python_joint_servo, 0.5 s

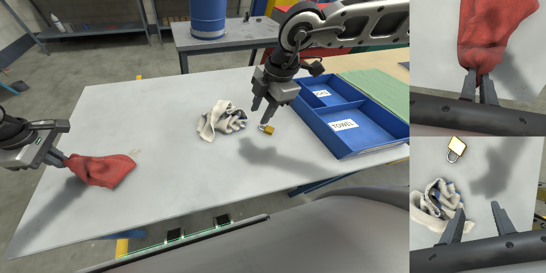R joints 124 62 -124 124 -79 79 -36, 358 -250 163, 0 0 -100, -100 -6 0, 46. L joints 102 73 -113 116 83 -80 -52, 381 344 87, 3 8 -100, -100 9 -2, 8. Torso joints 409. Base. Head -14 54. Camera 111 -18 452, 57 -14 -81, -24 -97 0
right.servo_j([2.170, 1.074, -2.160, 2.168, -1.373, 1.379, -0.634])
right.gripper.move(0.046)
left.servo_j([1.778, 1.274, -1.975, 2.020, 1.455, -1.397, -0.906])
left.gripper.move(0.008)
torso.move(0.409)
base.move(0.000, 0.000, 0.000)
head.move(-0.245, 0.942)

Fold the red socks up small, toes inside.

left.servo_j([1.762, 0.960, -2.002, 2.134, 1.296, -1.654, -0.497])
left.gripper.move(0.005)
